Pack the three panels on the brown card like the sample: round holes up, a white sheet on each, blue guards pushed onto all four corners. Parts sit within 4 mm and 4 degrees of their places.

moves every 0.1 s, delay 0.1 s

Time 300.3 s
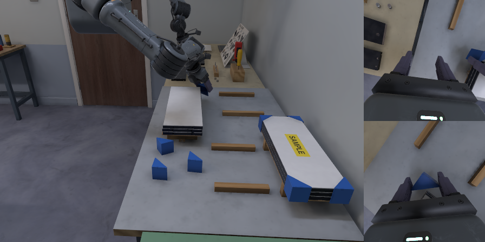C527 R532618560542583538567500426066e494554457 L519602611538593502506499400062e483506677

R496499496e510482499
R493499494
R492499493
R493500494499500501500
R495503495495500505500
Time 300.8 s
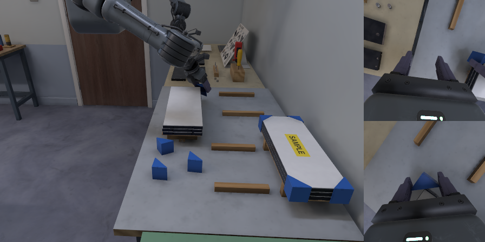C527 R529618557541583538567500426066e498546455 L519602611538593501506499400062e483506677

R496504496492500508500
R496503497491500510500
R495503496491500510500
R495501495493500506500
R495501495497500503500
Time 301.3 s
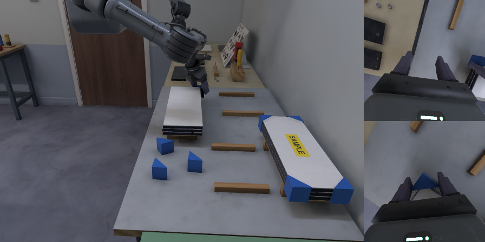C527 R527620555528593525567500426066e502544464 L519602611538593502506499400062e483506677

R495500496
R496500496500500500510
R498500498
hold
hold
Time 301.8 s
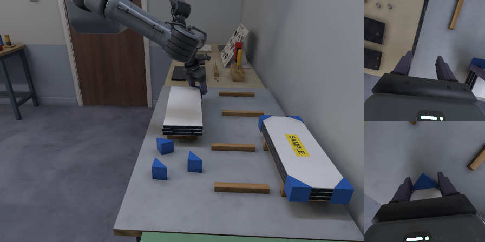C527 R525620553526593524567500426071e502544463 L519602611538593502506499400062e483506677

hold
hold
R498489498
R497477496
R496467488499500501500e509475493
R495464478e511459486
